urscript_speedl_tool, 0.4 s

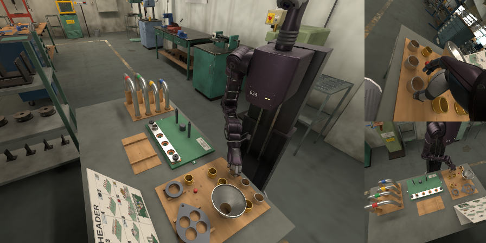R 260 683 527, 0 100 0, -1 0 -100, 54, tips 13 5 105, 20 72 106, 5 73 105, -8 34 56, -18 33 50. Base. Camera 741, 0 60 80, 100 -1 0

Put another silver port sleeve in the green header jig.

speedl(in_tool([-0.003, -0.003, 0.066, 0.02, 0.01, 0.02]), a=5)
rq_move(112)
set_thumb([0.000, 0.010, 0.000])
set_index([0.000, -0.009, 0.000])
set_middle([0.000, -0.013, 0.000])
set_ring([0.000, 0.000, 0.000])
set_little([0.000, 0.000, 0.000])
set_base([0.000, 0.000, 0.000])
